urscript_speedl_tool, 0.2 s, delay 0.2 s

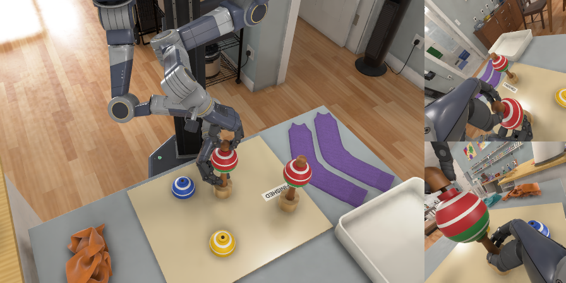R 29 935 630, 56 47 -68, -77 0 -63, 16, tips 16 30 124, 24 60 126, 6 61 125, -10 43 56, -22 42 51. L 36 765 629, 0 100 -1, -100 0 -3, 18, tips 15 -29 124, 24 -62 125, 6 -62 125, -10 -43 56, -22 -42 51. Base. Camera 1016, 0 77 64, 100 0 0

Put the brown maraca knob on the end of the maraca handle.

speedl(in_tool([0.000, 0.000, 0.000, 0.00, 0.00, 0.00]), a=5) # right
rq_move(251) # right
set_thumb([0.000, 0.000, 0.000]) # right
set_index([0.000, 0.000, 0.000]) # right
set_middle([0.000, 0.000, 0.000]) # right
set_ring([0.000, 0.000, 0.000]) # right
set_little([0.000, 0.000, 0.000]) # right
speedl(in_tool([0.007, 0.000, 0.001, 0.02, -0.02, 1.85]), a=5) # left
rq_move(247) # left
set_thumb([0.000, 0.000, 0.000]) # left
set_index([0.000, 0.000, 0.000]) # left
set_middle([0.003, -0.001, 0.005]) # left
set_ring([0.000, 0.000, 0.000]) # left
set_little([0.000, 0.000, 0.000]) # left
set_base([0.000, 0.000, 0.00])
